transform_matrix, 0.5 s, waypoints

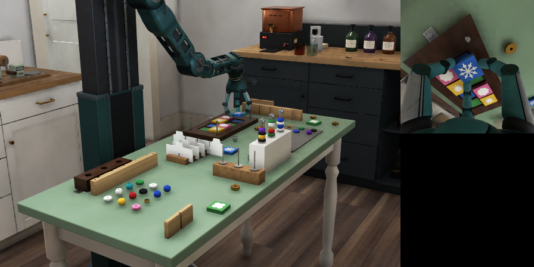R 90 539 58, 8 0 -100, 57 -82 4, 53, tips 0 -36 152, 29 17 152, -31 18 152. Base. Camera 1330 -1225 644, -61 74 -30, 77 63 -2
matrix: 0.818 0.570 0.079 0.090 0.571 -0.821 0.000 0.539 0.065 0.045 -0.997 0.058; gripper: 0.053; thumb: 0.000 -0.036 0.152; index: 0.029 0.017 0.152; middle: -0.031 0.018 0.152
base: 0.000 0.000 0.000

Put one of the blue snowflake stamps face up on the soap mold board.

matrix: 0.818 0.570 0.079 0.087 0.572 -0.820 0.000 0.539 0.065 0.045 -0.997 0.048; gripper: 0.039; thumb: 0.000 -0.026 0.150; index: 0.023 0.014 0.151; middle: -0.021 0.007 0.148
